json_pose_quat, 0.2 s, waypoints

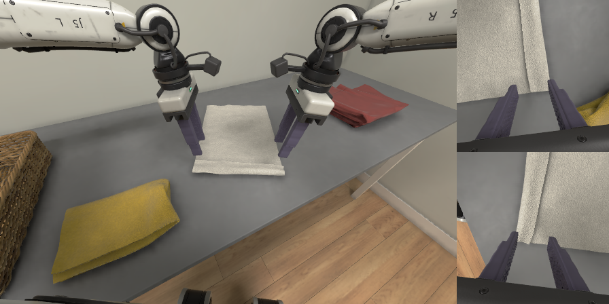R 489 -105 876, -1 14 -99, 100 7 0, 49. L 474 123 876, 0 -14 -99, -100 -7 1, 50. Base. Head 6 46. Camera 150 8 1185, 69 7 -72, 10 -100 0
{"right": {"position": [0.489, -0.105, 0.876], "rotation": [0.053, -0.682, -0.728, -0.046], "gripper": 0.049}, "left": {"position": [0.474, 0.123, 0.876], "rotation": [0.051, 0.730, -0.679, 0.048], "gripper": 0.050}, "base": [0.000, 0.000, 0.000], "head": [0.099, 0.799]}

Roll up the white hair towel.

{"left": {"position": [0.475, 0.123, 0.877]}}
